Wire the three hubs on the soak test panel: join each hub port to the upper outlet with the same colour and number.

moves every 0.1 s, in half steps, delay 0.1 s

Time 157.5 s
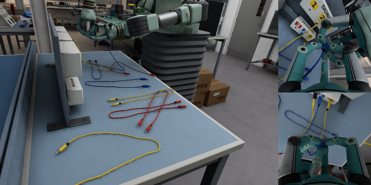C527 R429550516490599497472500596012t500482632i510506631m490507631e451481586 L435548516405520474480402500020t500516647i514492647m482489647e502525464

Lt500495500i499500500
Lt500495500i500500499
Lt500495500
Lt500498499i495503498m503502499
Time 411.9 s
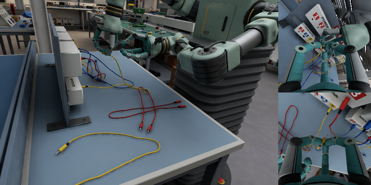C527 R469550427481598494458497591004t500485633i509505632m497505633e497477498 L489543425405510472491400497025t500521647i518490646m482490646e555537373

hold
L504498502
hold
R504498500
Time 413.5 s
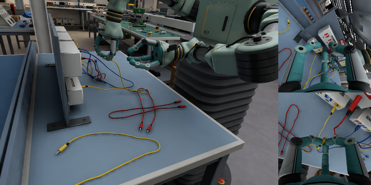C527 R472556424484599495457498590004t500485633i509505632m497505633e497480495 L498543395404509472491400497025t500521647i518490646m482490646e572524349

R535618459504498485500 L540496371501500498500
R535624459505498483500 L540496378e619440440
R537620459504498485500 L538496386
R529604469504498486500 L532496405
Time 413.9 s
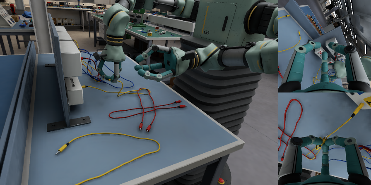C527 R477577417494600498456499590004t500485633i509505632m497505633e497495485 L505543372405510472491400497025t500521647i518490646m482490646e594513335

R519582480501498492500 L524498423
R509558493 L516498448
R504540500 L511496470
R504526502 L506496487
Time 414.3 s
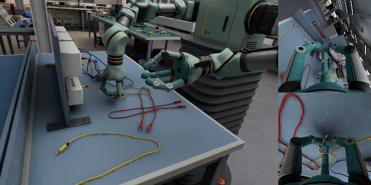C527 R481592413500600500455500589004t500485633i509505632m497505633e500508477 L509543359405510472490401497025t500521647i518490646m482490646e609508330

R501518503
R501512503
R501506503
R503502503
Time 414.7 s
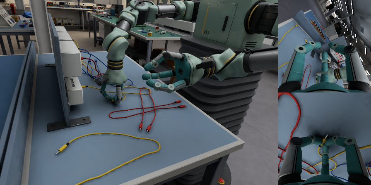C527 R481596413499600499455500589004t500485633i509505632m498504633e501511476 L509543357405510472490401497025t500521647i518490646m482490646e611507330

hold
hold
hold
hold
Rt500504498i495497497m505495496
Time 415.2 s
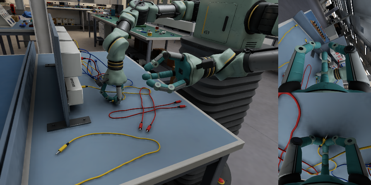C527 R481596413499600499455500589004t500485632i509505632m498504633e501511476 L509543357405510472490401497025t500521647i518490646m482490646e611507330

Rt500500501i499500500m501500500
Rt500498500i501501500m499501500
Rt500497500i502501500m497501500
Rt500496499i503502499m496502499
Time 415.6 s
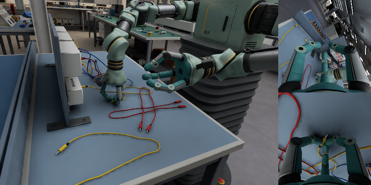C527 R481596413499600499455500589005t500485633i510505633m497505633e501511476 L509543357405510472490401497025t500521647i518490646m482490646e611507330

Rt500492500i507504500m489505500
Rt500492500m485507499
Rt500497500i505503501m489504500
Rt500502500
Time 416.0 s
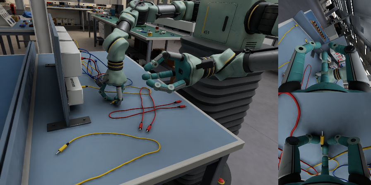C527 R481596413499600500455500589022t500477633i516509632m488509633e501511476 L509543357405510472490401497025t500521647i518490646m482490646e611507330

hold
hold
Rt500501500
hold
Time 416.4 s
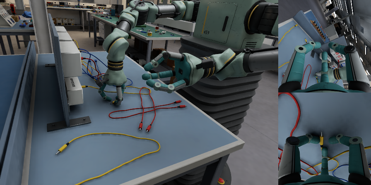C527 R481596413499600499455500589026t500478633i518510633m482511632e501511476 L509543357405510472490401497025t500521647i518490646m482490646e611507330

hold
R501492503
R501484503
R505468504
